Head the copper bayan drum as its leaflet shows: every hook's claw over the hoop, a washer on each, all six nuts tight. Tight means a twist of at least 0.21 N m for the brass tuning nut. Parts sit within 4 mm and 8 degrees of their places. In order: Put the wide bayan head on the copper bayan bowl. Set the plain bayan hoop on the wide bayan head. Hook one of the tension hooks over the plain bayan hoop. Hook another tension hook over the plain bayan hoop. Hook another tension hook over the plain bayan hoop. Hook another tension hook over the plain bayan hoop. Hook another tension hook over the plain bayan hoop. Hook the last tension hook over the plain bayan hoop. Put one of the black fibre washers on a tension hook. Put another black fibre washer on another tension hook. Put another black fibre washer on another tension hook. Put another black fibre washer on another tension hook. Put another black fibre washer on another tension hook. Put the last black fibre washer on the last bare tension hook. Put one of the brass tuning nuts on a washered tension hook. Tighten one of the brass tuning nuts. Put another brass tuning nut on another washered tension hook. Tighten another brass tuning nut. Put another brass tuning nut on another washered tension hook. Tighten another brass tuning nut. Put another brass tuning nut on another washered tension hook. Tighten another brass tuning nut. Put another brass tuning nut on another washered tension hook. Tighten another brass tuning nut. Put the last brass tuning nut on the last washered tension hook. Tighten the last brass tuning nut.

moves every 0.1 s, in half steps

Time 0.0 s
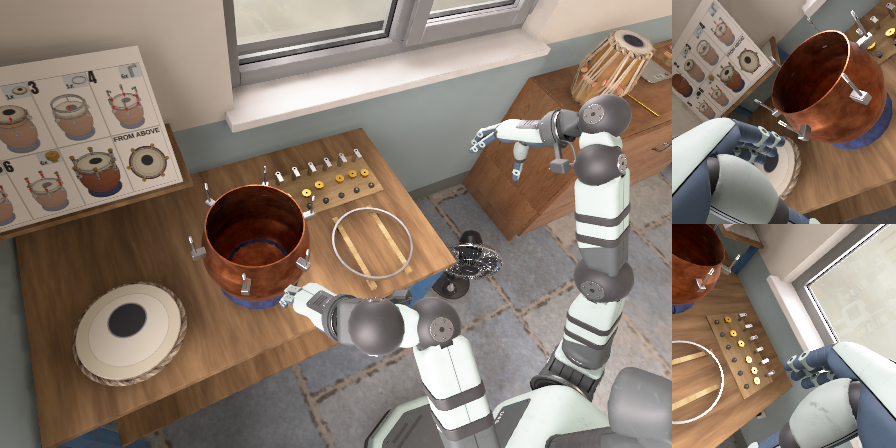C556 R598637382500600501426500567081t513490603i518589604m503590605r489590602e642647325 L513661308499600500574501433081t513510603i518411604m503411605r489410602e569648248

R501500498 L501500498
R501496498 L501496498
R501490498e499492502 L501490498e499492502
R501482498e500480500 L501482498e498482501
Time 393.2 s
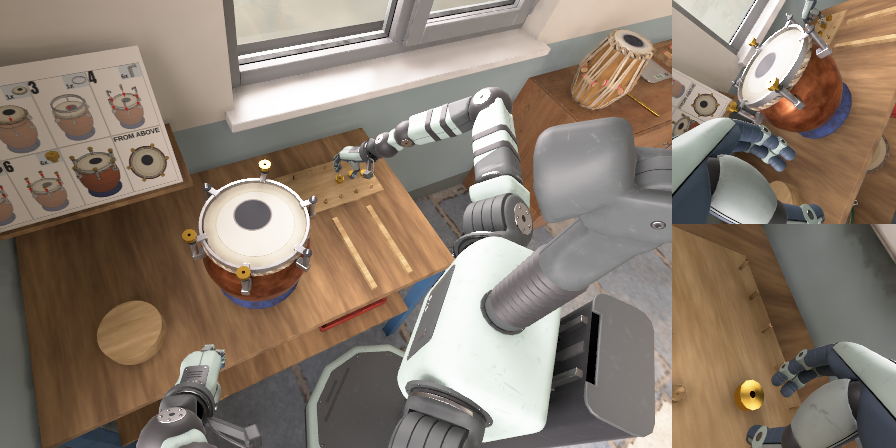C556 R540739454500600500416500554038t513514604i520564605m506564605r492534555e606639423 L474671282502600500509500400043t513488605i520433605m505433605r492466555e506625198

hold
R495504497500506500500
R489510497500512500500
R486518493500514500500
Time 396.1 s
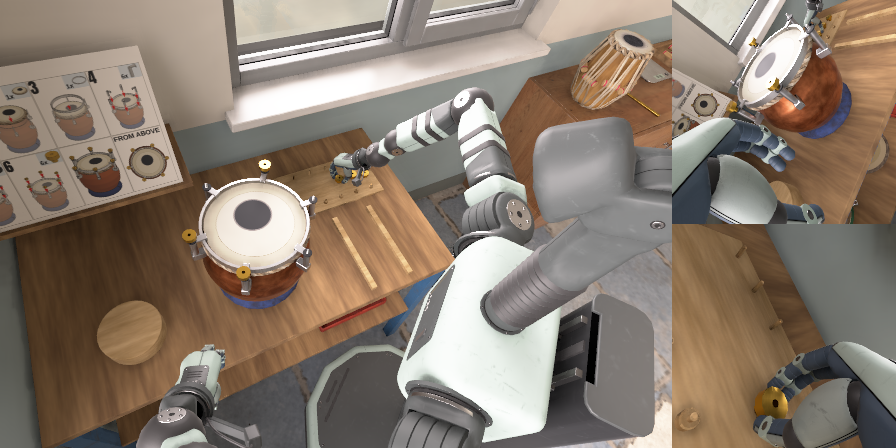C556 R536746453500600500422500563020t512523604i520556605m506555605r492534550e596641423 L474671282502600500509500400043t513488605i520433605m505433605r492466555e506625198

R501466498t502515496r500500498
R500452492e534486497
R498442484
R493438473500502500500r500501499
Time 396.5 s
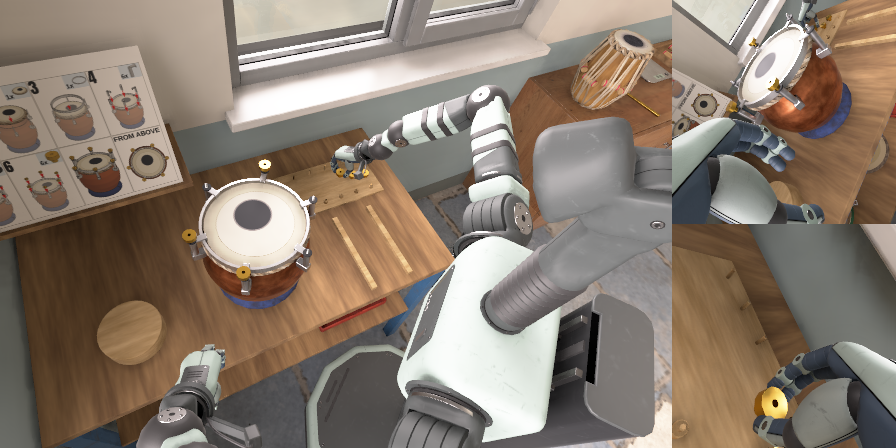C556 R536735451499600500423500563020t512523604i520556605m506555605r492534548e604638423 L474671282502600500509500400043t513488605i520433605m505433605r492466555e506625198

R488436462500504500500
R482424445500504500500
R478412431499504498500
R474400422499506498500r500501499
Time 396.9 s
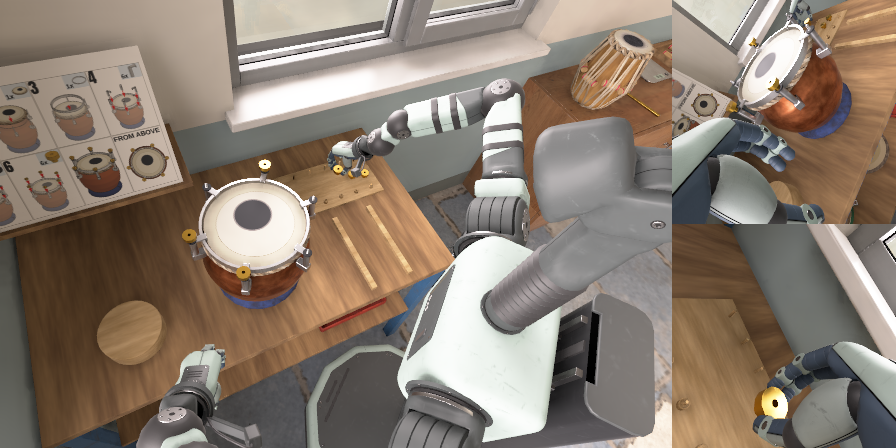C556 R531718438500600500425500566020t513523604i520556605m506555605r492535548e609632421 L474671282502600500509500400043t513488605i520433605m505433605r492466555e506625198

R472394416500506500500
R472394414500506500500
R470394415499506498500
R470394415499506498500
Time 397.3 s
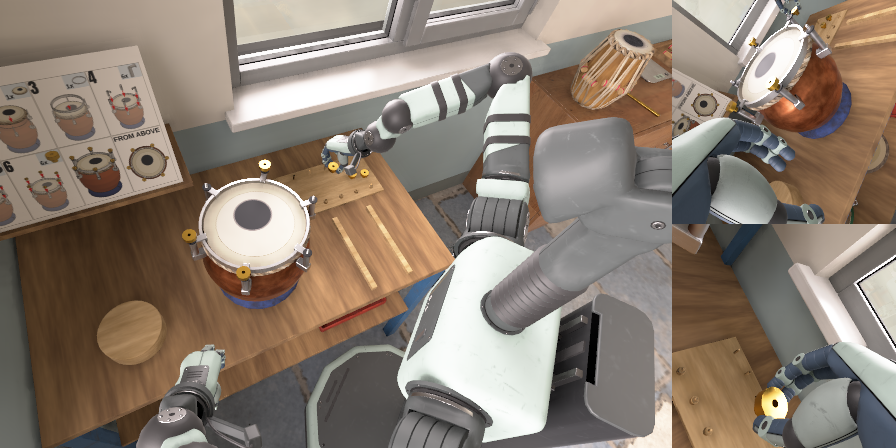C556 R524695420499600500428500569020t513523604i520556605m506555605r492536547e601614416 L474671282502600500509500400043t513488605i520433605m505433605r492466555e506625198

R472394414500506500500e449406445
R472400414500506500500e455414437
R472408416499506498500e458422432
R473422420499506498500
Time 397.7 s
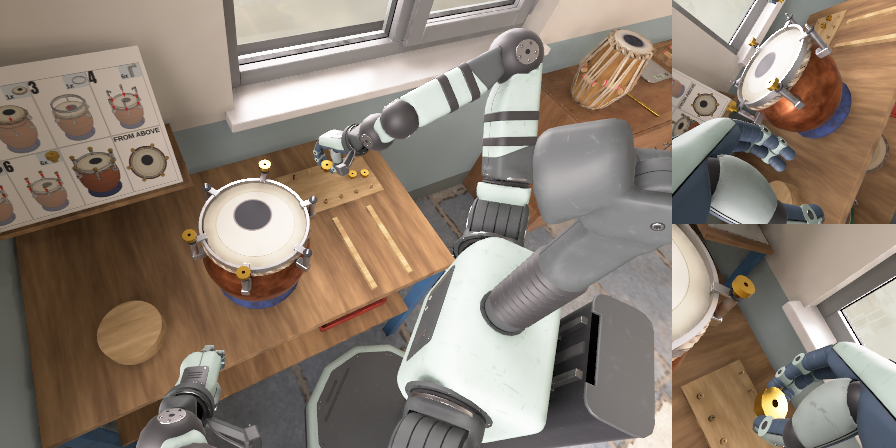C556 R517674402500600500431499572020t513523604i520556605m506555605r492536547e592595403 L474671281502600500509500400043t513488605i520433605m505433605r492466555e506625198

R475442426500506500500
R477476436
R480504445498502501500
R487522464
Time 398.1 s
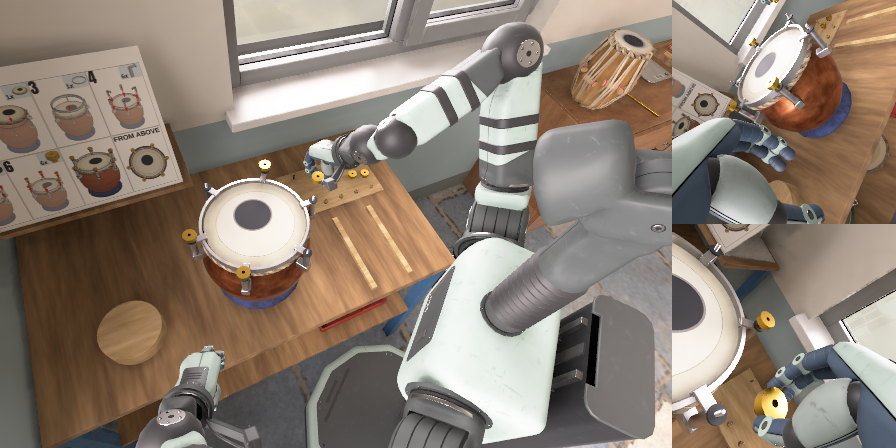C556 R512671388500600500433500574020t513523604i520556605m506555605r492536547e583586391 L474671281502600500509500400043t513488605i520433605m505433605r492466555e506625198

R495526483
R501516496
hold
hold
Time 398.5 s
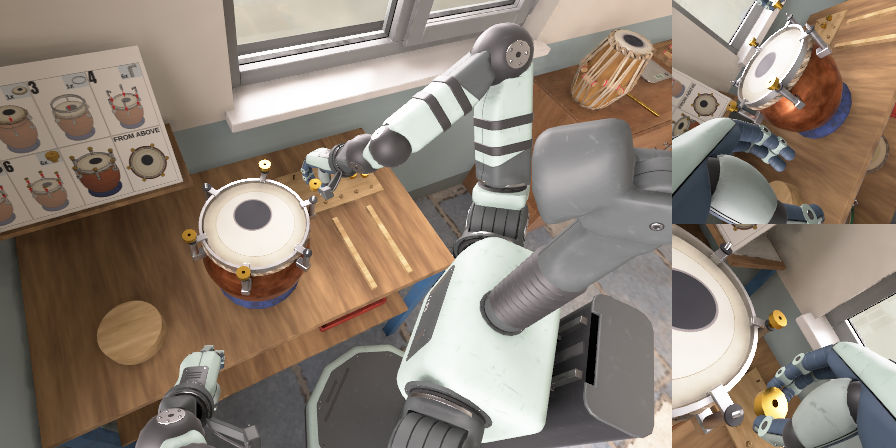C556 R512674387500600500433500574020t513523604i520556605m506555605r492536547e579586390 L474671281502600500509500400043t513488605i520433605m505433605r492466555e506625198

Rt503515496m499493498
hold
hold
R502500501
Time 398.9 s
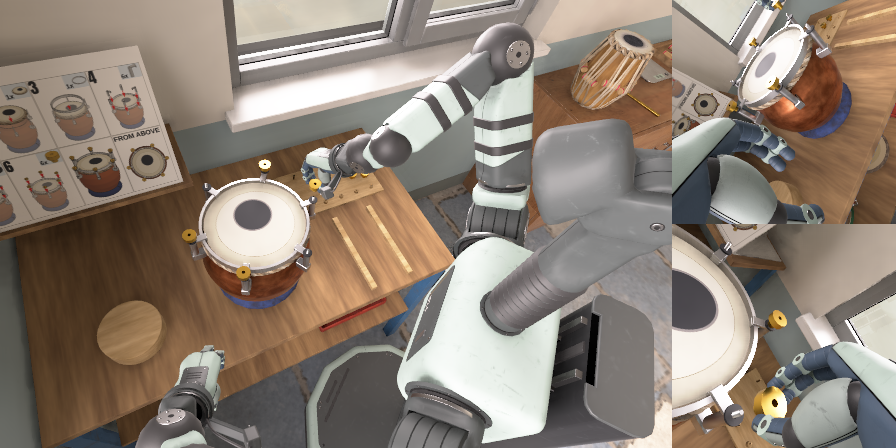C556 R512674387500600500433500574020t514523604i520556605m505554605r492536547e579586390 L474671281502600500509500400043t513488605i520433605m505433605r492466555e506625198

hold
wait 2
R503502497
R504504493501500502500t501515495
R504504491
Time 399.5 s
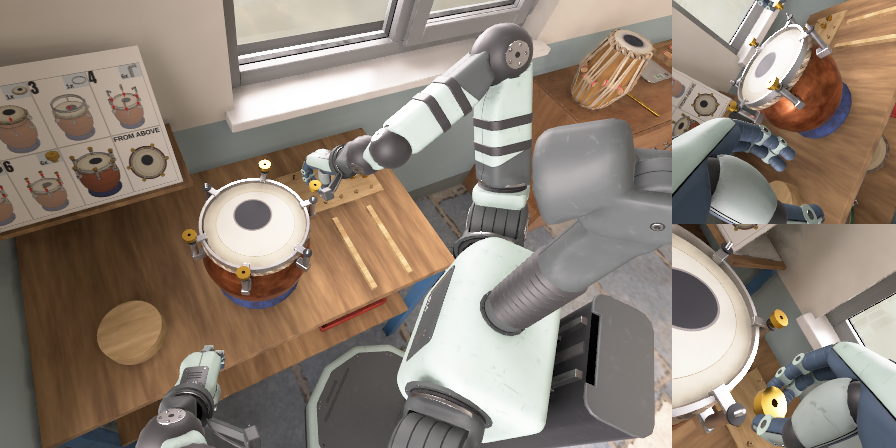C556 R512674387499600500433499574020t514523604i520556605m505554605r492536547e578586390 L474671281502600500509500400043t513488605i520433605m505433605r492466555e506625198

R504504491499500502500
R502506491
R502508493501500502500
R503508495501500502500
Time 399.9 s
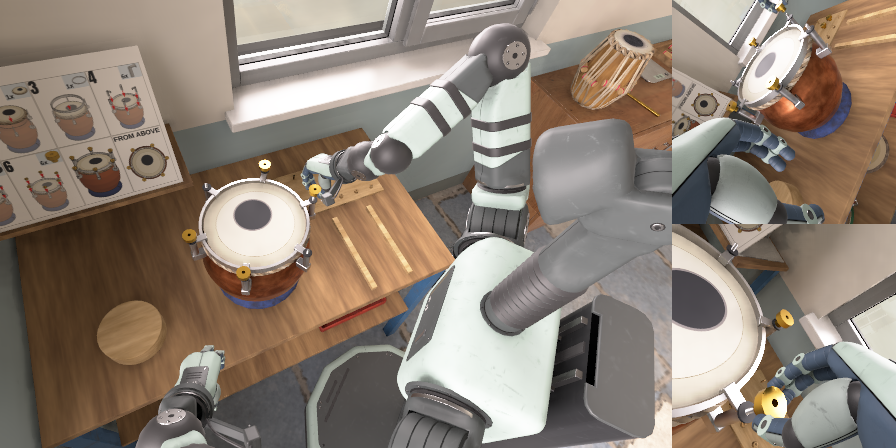C556 R512676385498600500433499574019t514523604i520556605m505554605r492536547e577586389 L474671281502600500509500400043t513488605i520433605m505433605r492466555e506625198

R504506499
R503506503
R502506506t500515496
R502504506
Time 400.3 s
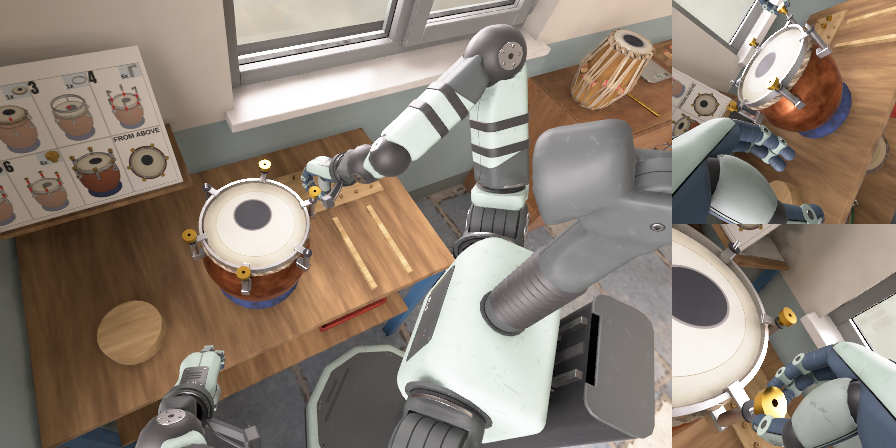C556 R512677385497600500433498574019t513523604i520556605m505554605r492536547e576587389 L474671281502600500509500400043t513488605i520433605m505433605r492466555e506625198

R503502503
R503502503
R503502503
R503504503
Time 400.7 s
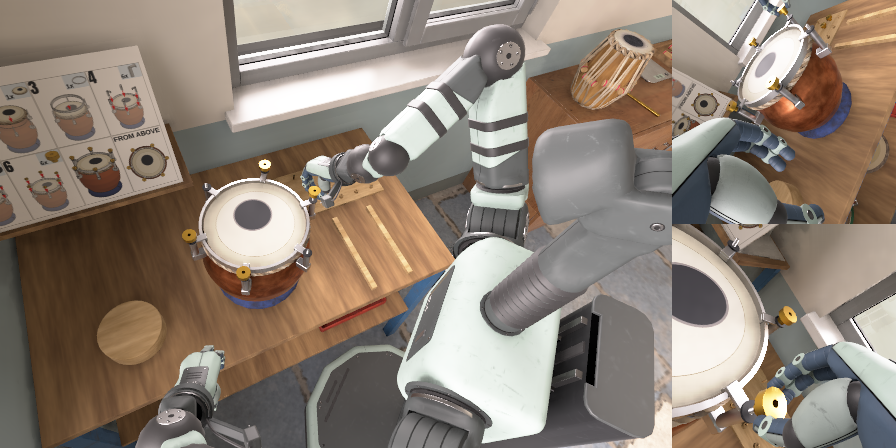C556 R512678386497600500433498574019t513523604i520556605m505554605r492536547e575587390 L474671281502600500509500400043t513488605i520433605m505433605r492466555e506625198

R502506501
R502506501
R502506501
R502506501
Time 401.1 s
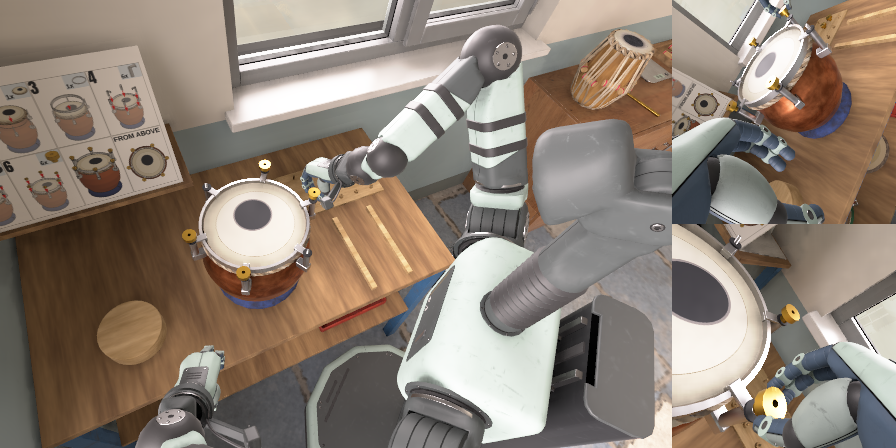C556 R512680386497600499433499574019t513523604i520556605m505554605r492536547e574588390 L474671281502600500509500400043t513488605i520433605m505433605r492466555e506625198

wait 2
Rm500495498
Rt500507498i499496499m500498499
Rt500499500i500501500m500500501
Rm500501500
R504502501i500501500
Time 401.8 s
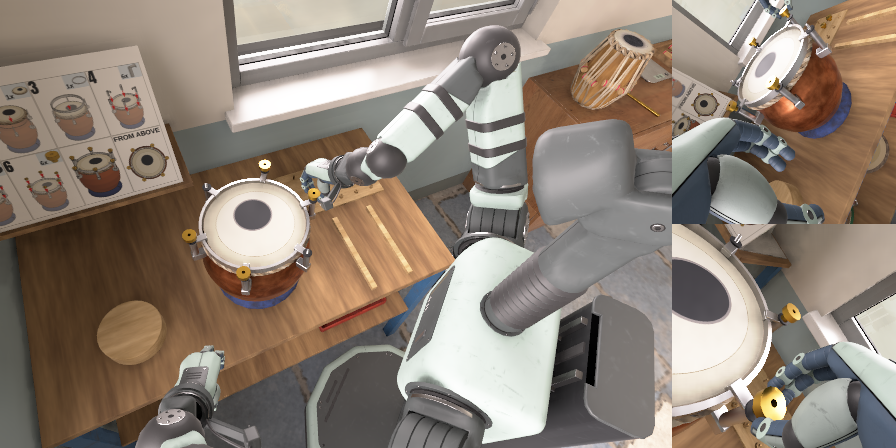C556 R512680386497600500433498574022t513521605i520557605m505554605r492536547e574588390 L474671281502600500509500400043t513488605i520433605m505433605r492466555e506625198

Rt500500499i500501500m500501500
Rt500499500i500502500m500502500
Rt500496500i500504500m500504500
Rm500504500
Ri500502500m500504500r500499503
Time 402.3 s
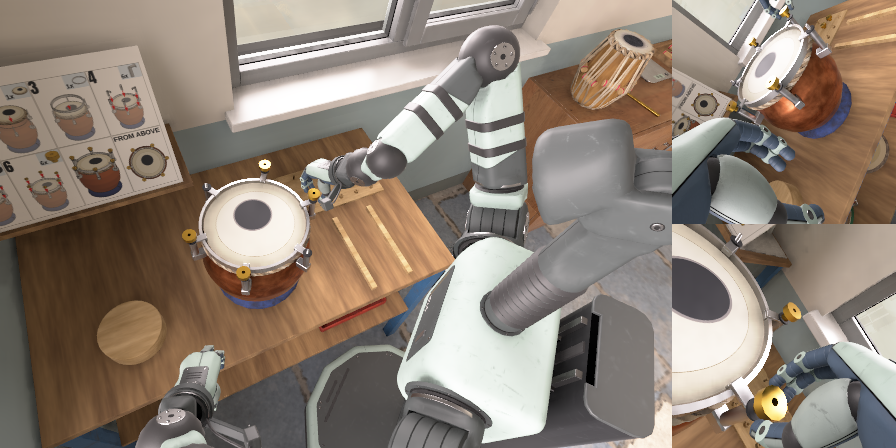C556 R512680386497600500433498574028t513518604i520561605m505558605r492536547e574588390 L474671281502600500509500400043t513488605i520433605m505433605r492466555e506625198

Rt500499500m500503500r500498505
R489498497499500498500r500498506
R466496490501500496500t500501500m501500500r500499506
R472496478501500496500t500504500i500497500m500497500
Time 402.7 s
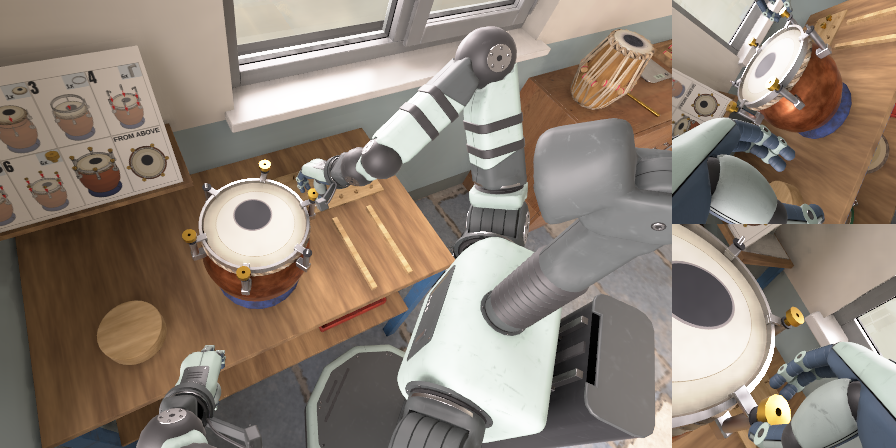C556 R508680385499600500433499574031t513517604i520561605m505561605r492533553e571588388 L474671281502600500509500400043t513488605i520433605m505433605r492466555e506625198

R502498467t500505500i499498500m500499500
R539498490t501509498i499496499m500497499r500501499e516496506
R568498538t500501500i500499500m500499500r500500501e557506545
R555500560t500501500i500499500r500500501e557514551
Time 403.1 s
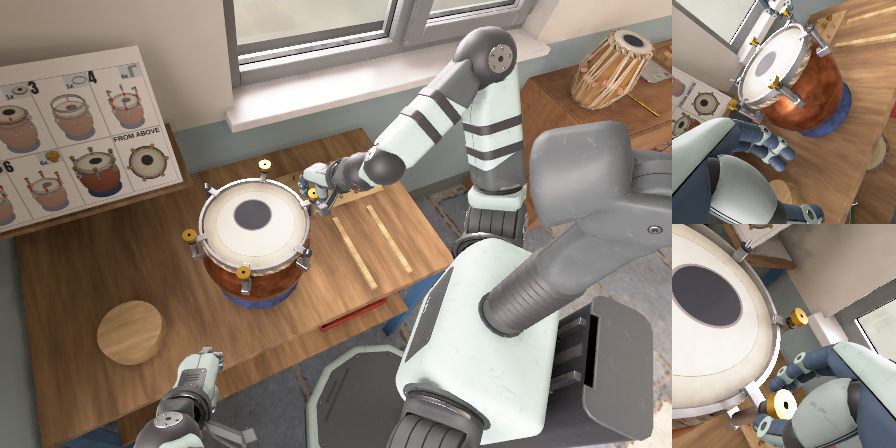C556 R512679384499600500433499574026t513524604i521561605m506564606r492534554e574587389 L473672281502600501509500400043t513488605i520433605m505433605r492466555e506625198

R517502549t500503499i499494499m499491498r500500499e521516532
R470500510t500509498i499491499m500494499r500500497e472508497
R441500466t500498500i500499500m500500501r499500500e437500465
R455500446m500502501r500500502
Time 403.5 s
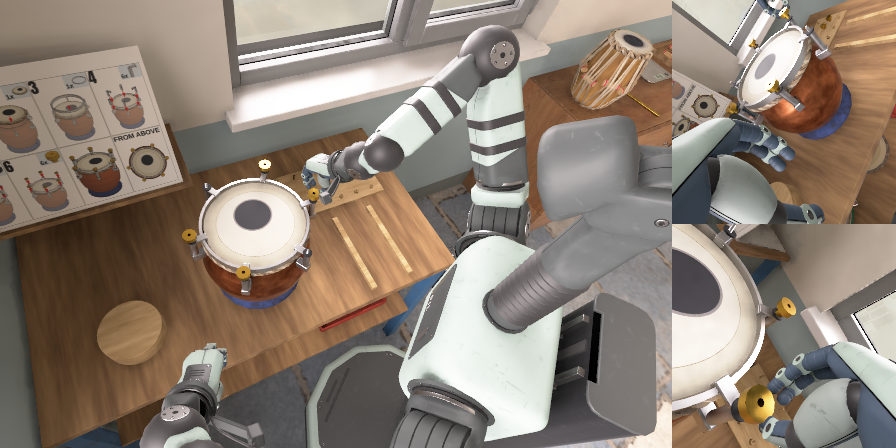C556 R511680388501600500433500575018t503524603i520555605m505555605r492534553e572589390 L475671282502600500509500400043t513488605i520433605m505433605r492466555e506625198

R483498442t509496502r500500502
R527498485t509504501
R565498537
R559500559t501501500
